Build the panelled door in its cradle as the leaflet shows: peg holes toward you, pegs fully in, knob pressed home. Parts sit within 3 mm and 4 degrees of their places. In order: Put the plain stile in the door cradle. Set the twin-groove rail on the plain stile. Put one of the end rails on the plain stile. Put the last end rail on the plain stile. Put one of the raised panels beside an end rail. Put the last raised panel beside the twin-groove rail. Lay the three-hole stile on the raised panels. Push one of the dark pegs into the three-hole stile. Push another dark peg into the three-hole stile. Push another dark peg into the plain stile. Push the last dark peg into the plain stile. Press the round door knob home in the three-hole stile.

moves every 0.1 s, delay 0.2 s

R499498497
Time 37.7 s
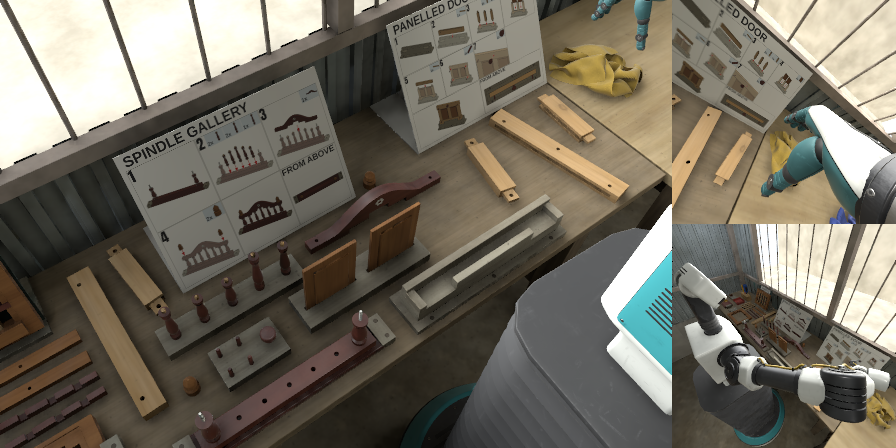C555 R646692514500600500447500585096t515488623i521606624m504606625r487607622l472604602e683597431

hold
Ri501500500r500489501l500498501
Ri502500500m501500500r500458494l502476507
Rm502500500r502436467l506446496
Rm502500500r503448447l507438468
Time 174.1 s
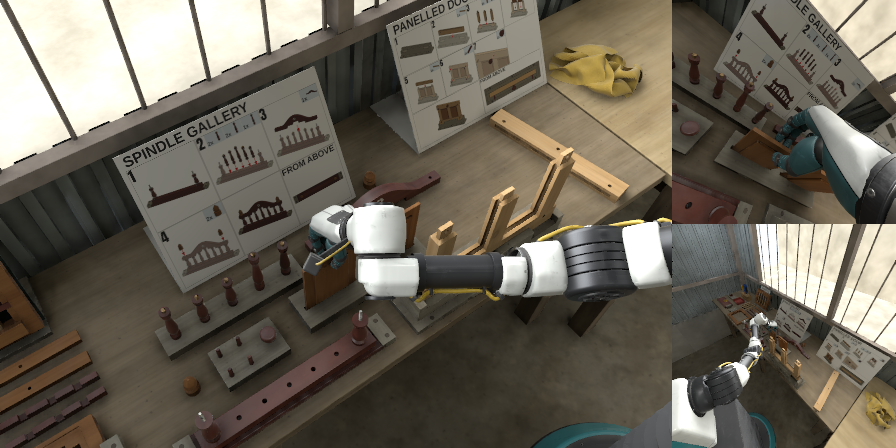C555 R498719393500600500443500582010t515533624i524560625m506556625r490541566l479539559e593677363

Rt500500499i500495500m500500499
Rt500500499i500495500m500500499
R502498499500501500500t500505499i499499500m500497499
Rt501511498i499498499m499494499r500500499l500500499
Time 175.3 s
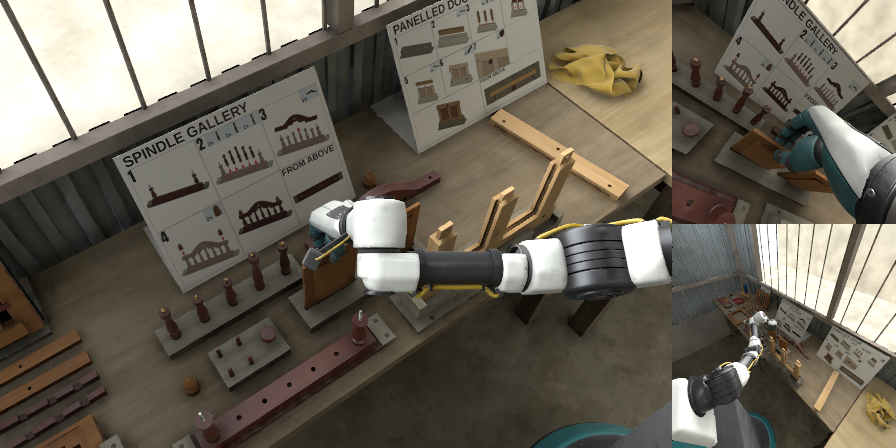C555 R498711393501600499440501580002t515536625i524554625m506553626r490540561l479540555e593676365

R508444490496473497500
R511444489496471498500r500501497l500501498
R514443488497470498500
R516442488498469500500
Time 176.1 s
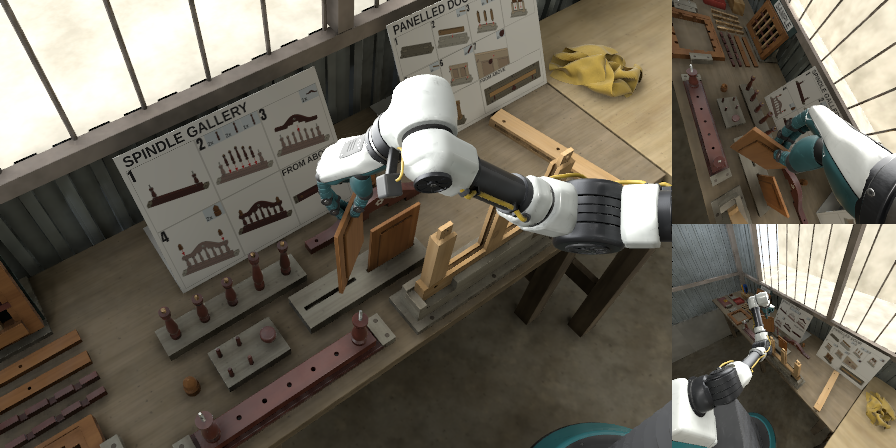C555 R507668385507600497402508517002t515536625i524554625m507553626r490542556l478541551e591666380

R520452486500475504500
R518459488500478504500
R514470491500484503500i498495499m499490495r500501499l500501499
R510479494500489502500
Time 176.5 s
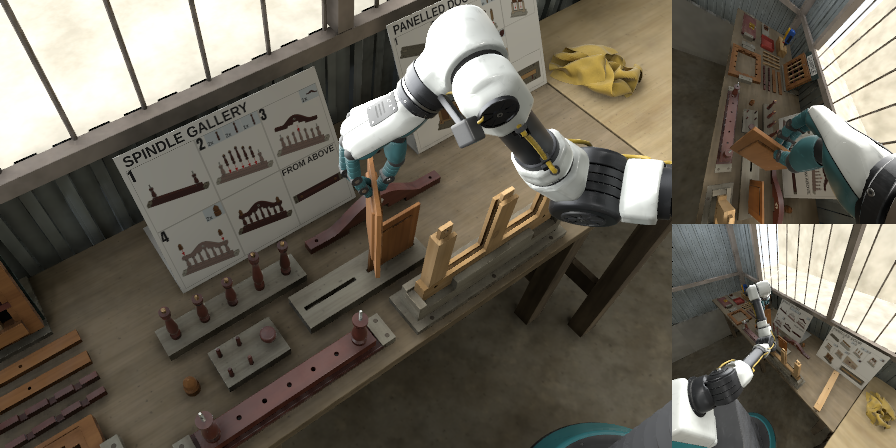C555 R515649379502600500402502480002t515536625i524554625m507553626r490542556l478541551e589658386

R505489496500494501500
hold
R502497499
R502497499
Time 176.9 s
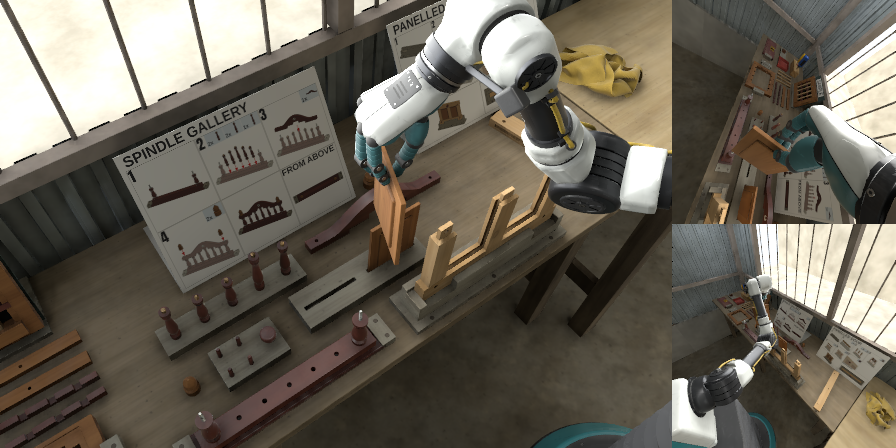C555 R518642377500600500406500466002t516536625i523554626m508552626r490543556l478542550e589655387

hold
B501501499
B503504495
B508508488
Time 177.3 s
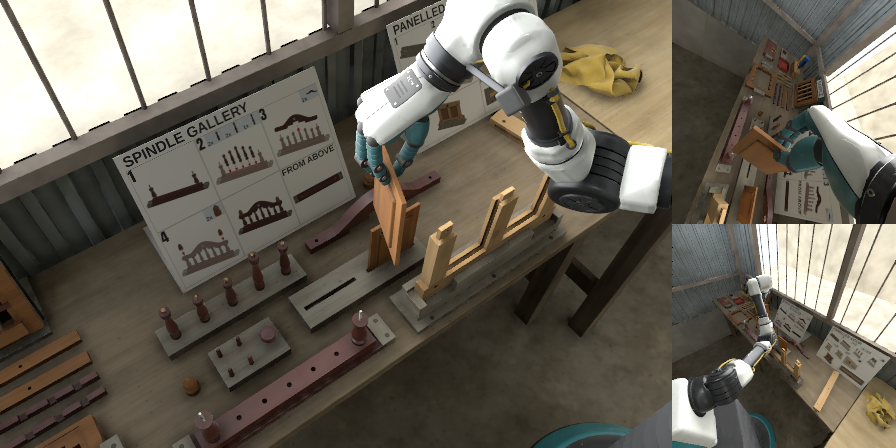C555 R518642377500600500406500466002t516536625i523554626m508552626r490543556l478542550e589655387

B513513481
Rt499515495m498490494 B517518475
B521522469
B526526462
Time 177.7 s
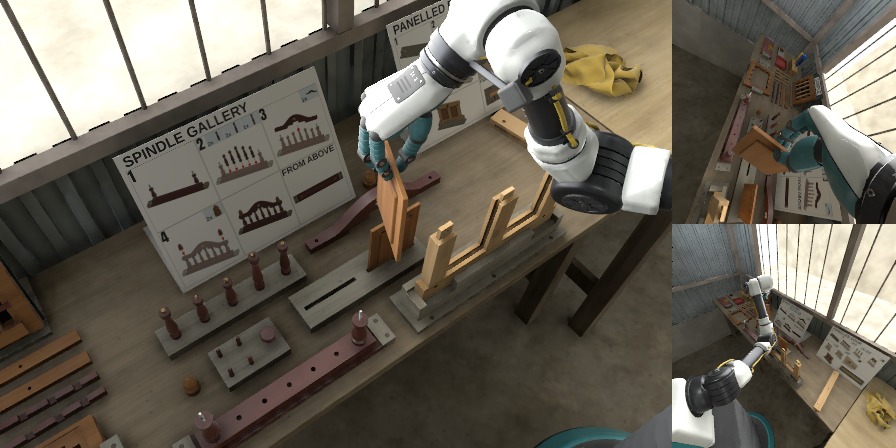C555 R519642379500600500405500470002t516536625i523554626m508552626r490543556l478542550e590655384

B530530456
B534534451
B537537446
B540539442
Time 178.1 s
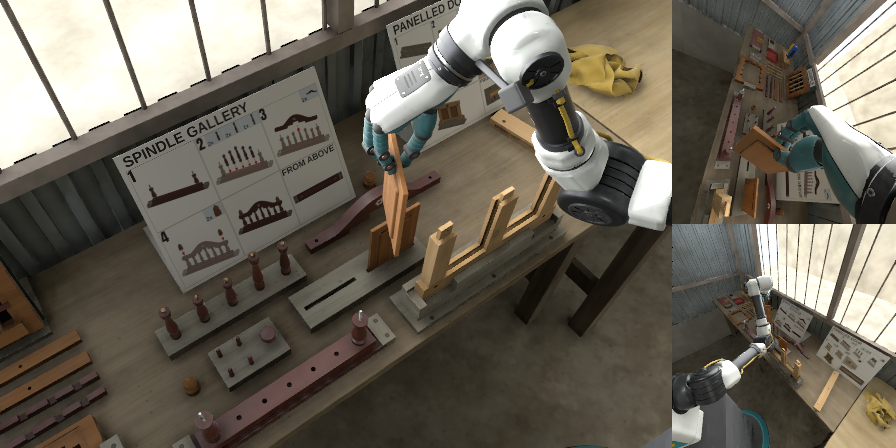C555 R521642383500600500402500482002t516536625i523554626m508552625r490543556l478542550e592655379

B543542438
B546545434
B548547431
B551548427
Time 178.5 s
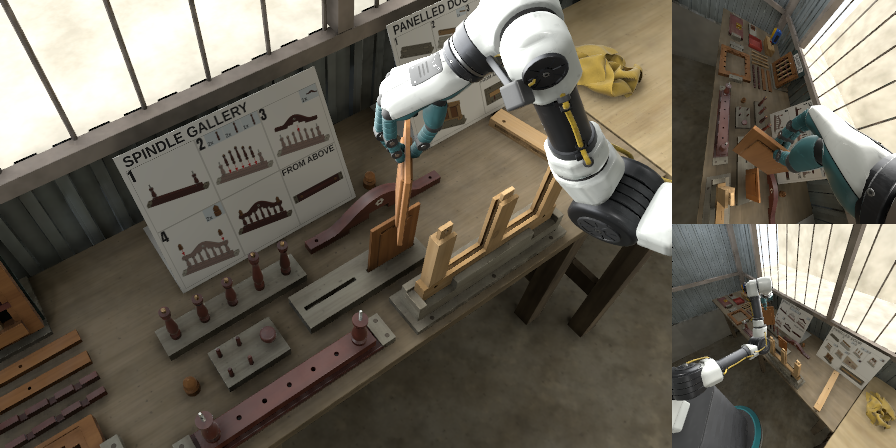C555 R524642387500600500400500500002t516536625i523554626m508552625r490543556l478542550e595655371

B551548427
B552550425
B553551424
B554551424
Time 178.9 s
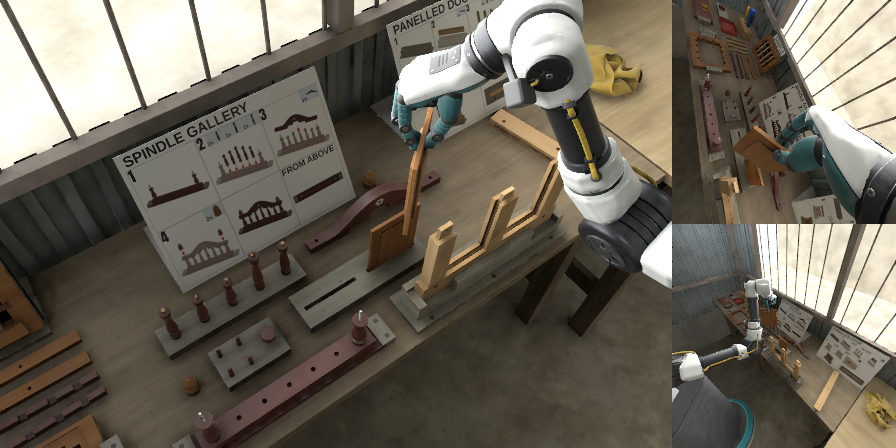C555 R530642392500600500402500522002t516536625i523554626m508552625r490543556l478542550e596655361

B553550425
Rt498515495i500496498 B552549426
B552549426
B549547430
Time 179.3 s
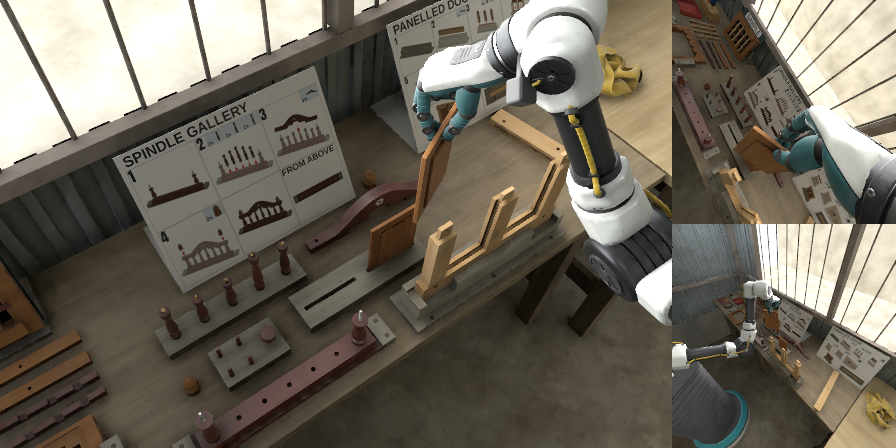C555 R537642395500600500410500543002t516536625i523554626m508552625r490543556l478542550e594655350

B547545433
B545544435
B542541439
B539538444
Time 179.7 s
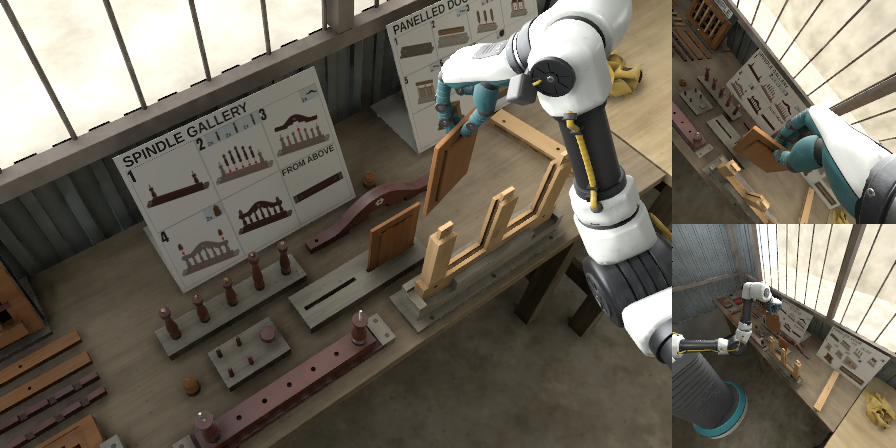C555 R544642398500600500421500561002t515536625i524554625m508552625r490543556l478542550e590655342

B535534450
B531532454
B527528460
B523524465
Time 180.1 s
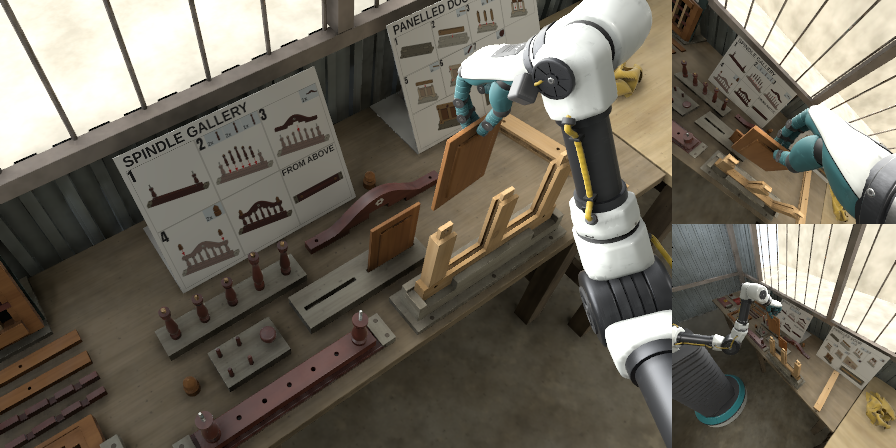C555 R549642398500600500432500573002t515536625i524554625m508552625r490543556l478542550e587655335

B519519472
B514514479
B510510485
B505506492
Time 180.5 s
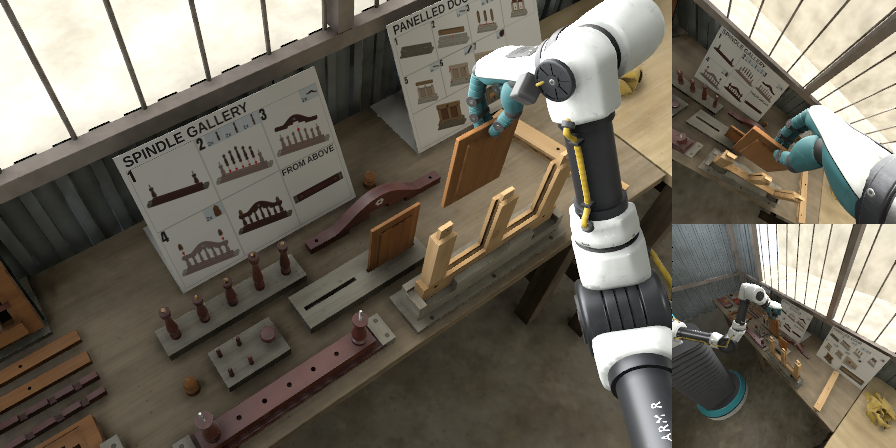C555 R553642398500600500440500580002t515536625i524554625m508552625r490543556l478542550e584655332

hold
hold
hold
hold
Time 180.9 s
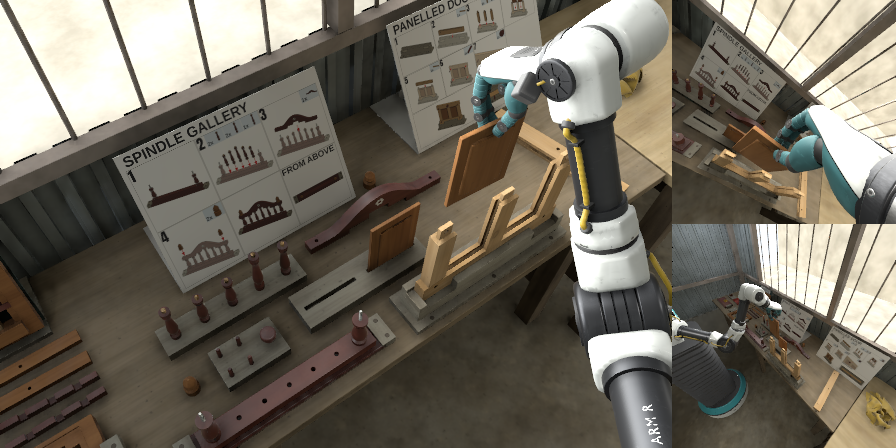C555 R554642398500600500441500581002t515536625i524554625m508552625r490543556l478542550e584655332

hold
R505508503501501500500
R512518508501502500500
R513524508500502500500
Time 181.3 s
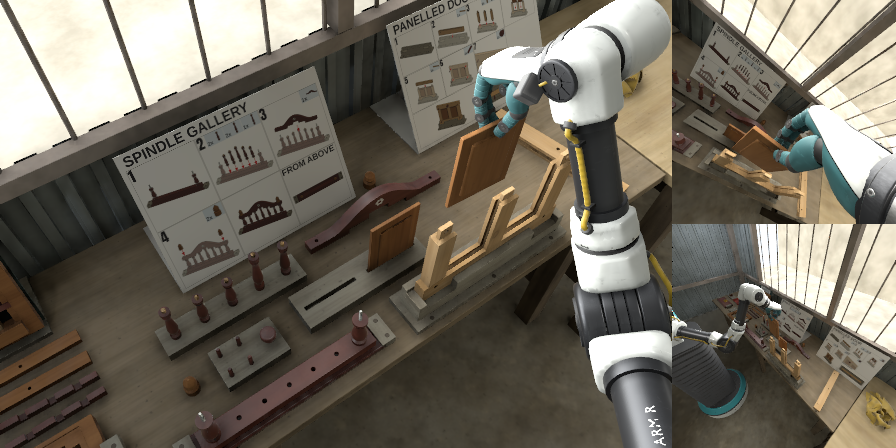C555 R554642398500600500441500581002t515536625i524554625m508552625r490543556l478542550e584656331

R509521504499502500500
R503512501
R500503499t499514495
R498498498
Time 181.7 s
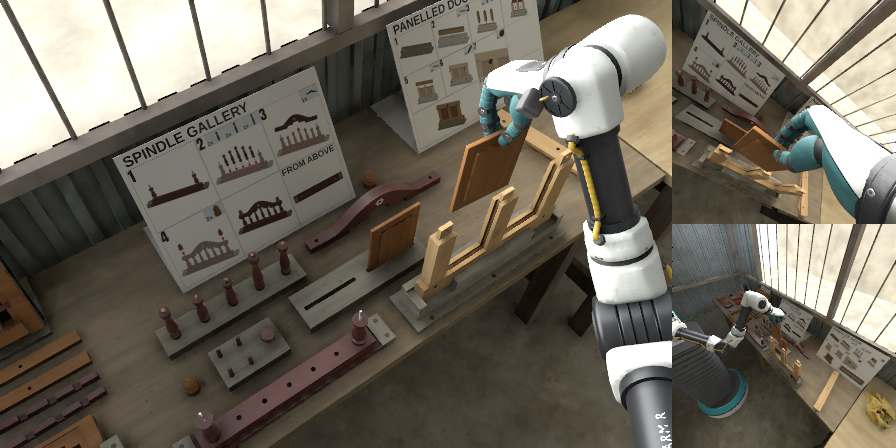C555 R559652401500600500444500583002t515536625i524554625m508552625r490543556l478542550e591659329

hold
hold
hold
R502501500500495500500
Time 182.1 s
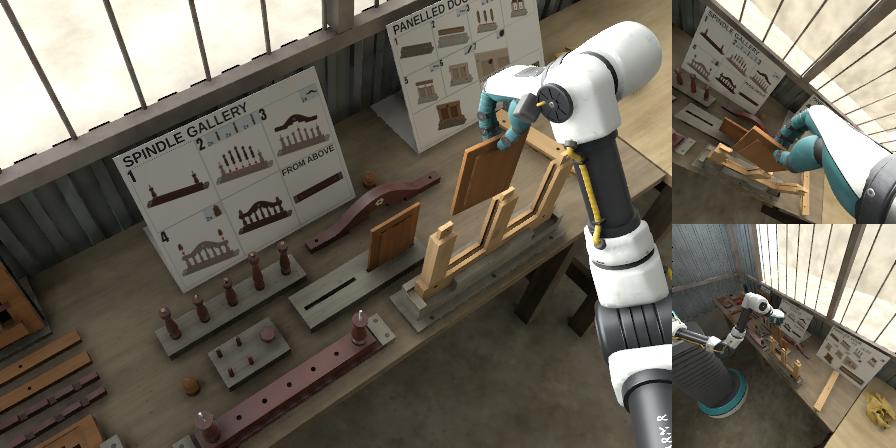C555 R558652401500600500444500583002t515536625i524554625m508552625r490543556l478542550e591659328

R503505502500492500500
R502508501500493500500
R500509499
R500507498
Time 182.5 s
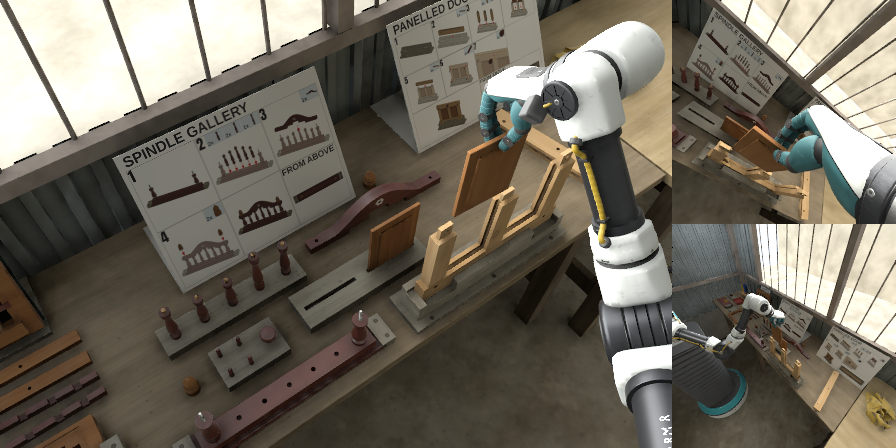C555 R559654402500600500438500579002t515536625i524554625m508552625r490543556l478542550e593659328

R500503498
hold
R499499498
hold
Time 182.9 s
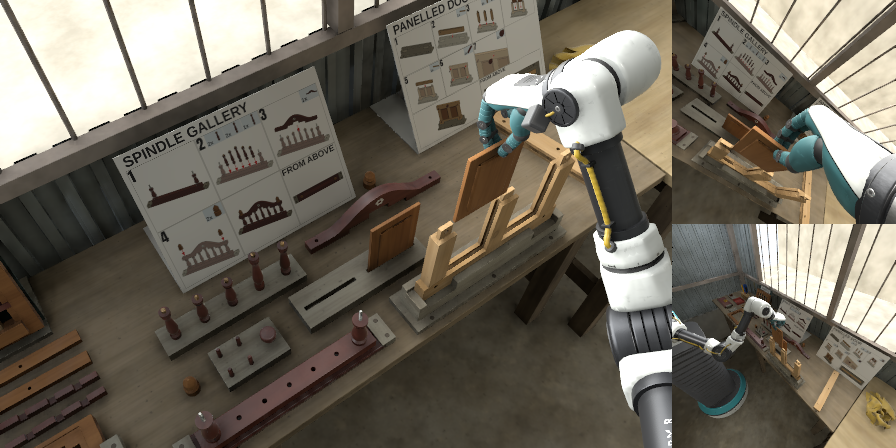C555 R559657402500600500437500578002t515536625i524554625m508552625r490543556l478542550e595660327

hold
hold
R499498498500499501500
R498497497500498501500
R498498497
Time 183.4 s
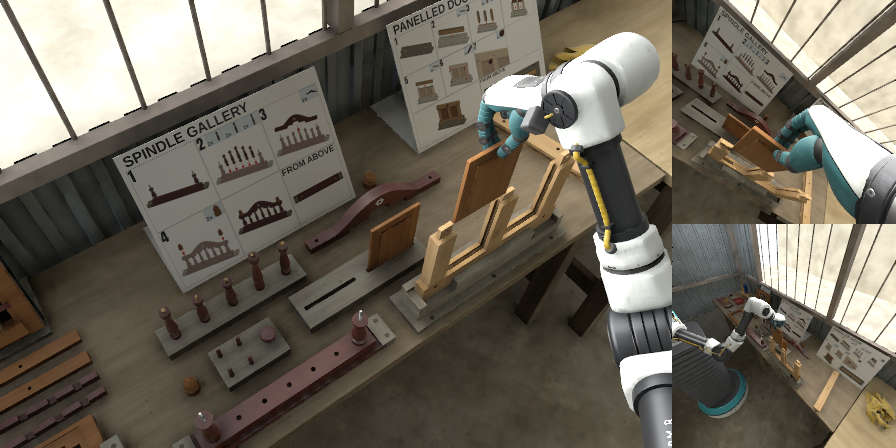C555 R559658402500600500437500577002t515536625i524554625m508552625r490543556l478542550e595660327

R498498497500499500500
R499500498
R499502498
R500503498
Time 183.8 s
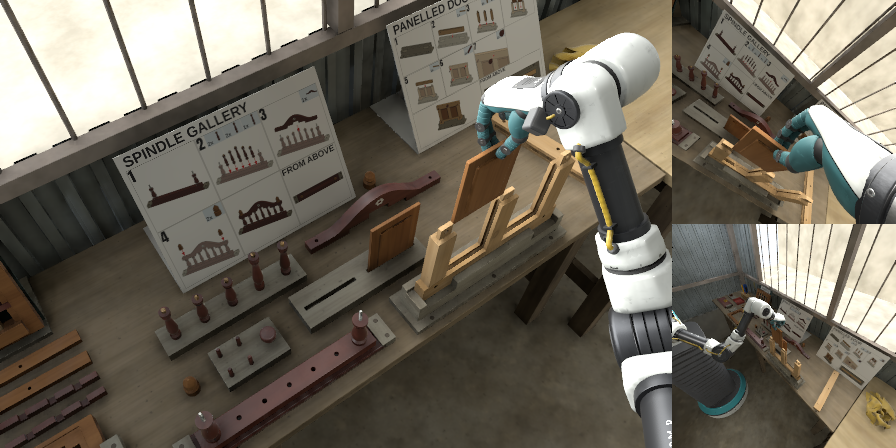C555 R559658402499600499435500576002t515536625i524554625m508552625r490543556l478542550e595660327

R500503498
R500503498
R500503498
R500502498
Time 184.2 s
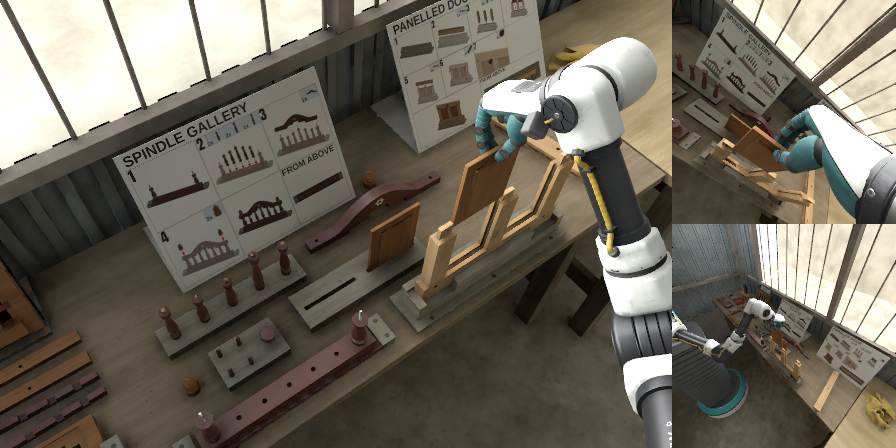C555 R559660402499600499435500576002t515536625i524554625m508552625r490543556l478542550e596661326

R500502499
R500503499
R500503498
R499503498
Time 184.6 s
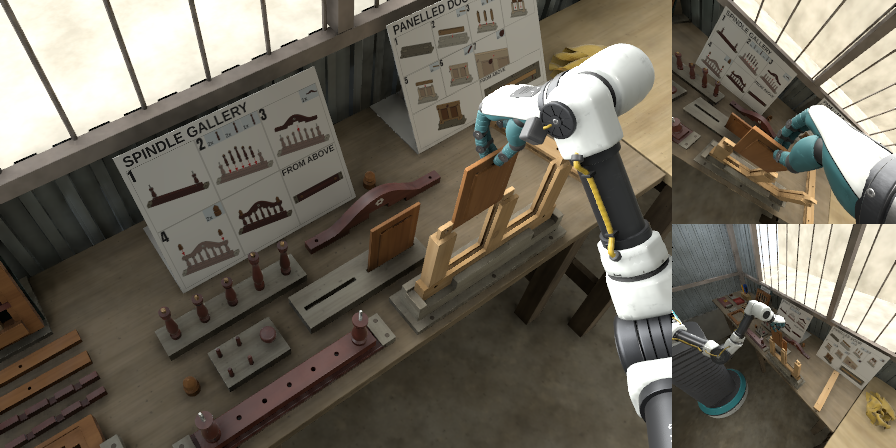C555 R559662402499600499435500576002t515536625i524554625m508552625r490543556l478542550e597662325

R499503498
R500503499
R500503499
hold
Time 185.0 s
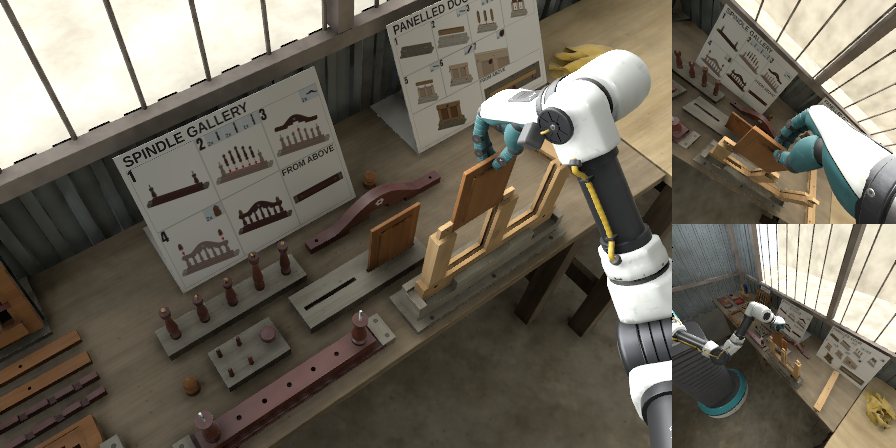C555 R559664402499600499435500576002t515536625i524554625m508552625r490543556l478542550e598663324

R499500498t500514496
hold
hold
R500497498
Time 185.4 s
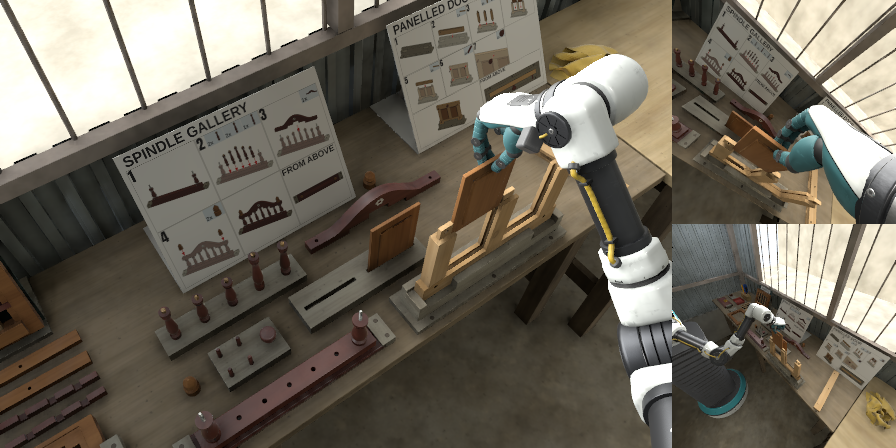C555 R559666402499600499435500576003t515536625i524554625m508552625r490543556l478542550e599663324

R500499498
R500510498
R500522498
R500534498
